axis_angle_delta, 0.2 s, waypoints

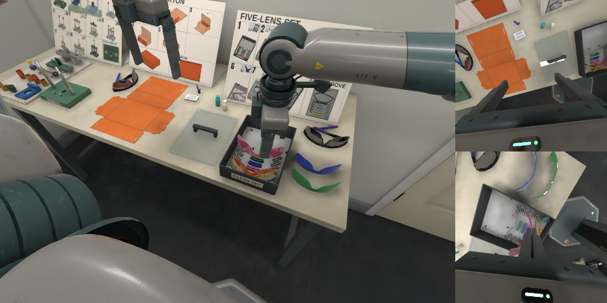R 468 147 96, 0 -1 -100, -90 -44 1, 2. L 487 497 219, 0 0 -100, 0 -100 0, 128. Base. Camera 120 45 524, 54 33 -77, 52 -85 0

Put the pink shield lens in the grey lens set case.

right position: 0.0 0.2 -0.6; rotation: 0.88 -0.43 -0.21 1.0; gripper: 0.0
left position: 0.0 -0.1 0.1
